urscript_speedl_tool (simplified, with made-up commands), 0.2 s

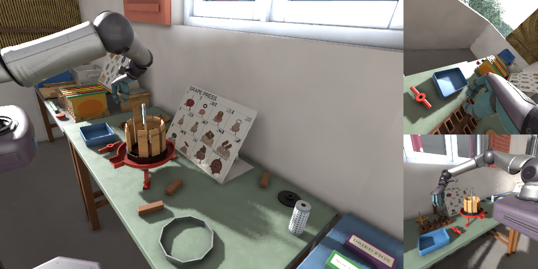R -347 369 1014, -4 100 1, -92 -4 38, 17, tips 15 31 125, 24 63 126, 7 62 125, -10 40 66, -22 39 59. Base. Camera 569, 2 46 89, 100 -5 0

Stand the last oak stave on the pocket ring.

speedl(in_tool([-0.245, 0.104, 0.041, 0.00, 0.00, 0.72]), a=5)
rq_move(210)
set_thumb([0.000, 0.000, 0.000])
set_index([0.000, 0.000, 0.000])
set_middle([0.000, 0.000, 0.000])
set_ring([0.000, 0.000, 0.000])
set_little([0.000, 0.000, 0.000])
set_base([0.000, 0.000, 0.00])
